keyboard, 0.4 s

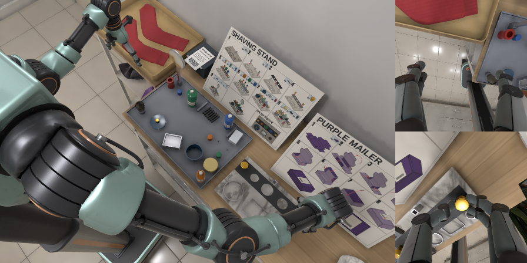R 336 932 114, 0 100 -1, 10 -1 -100, 17, tips 0 -18 145, 12 17 147, -12 15 146. L -292 843 722, 0 100 0, 79 0 -61, 126, tips 0 75 145, 12 -74 147, -12 -74 147. Base. Camera 1032, 0 91 41, 100 0 0

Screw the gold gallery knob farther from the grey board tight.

R> d1 e48 x15 thumb 0 -2 1 index 0 1 1 middle 0 2 1
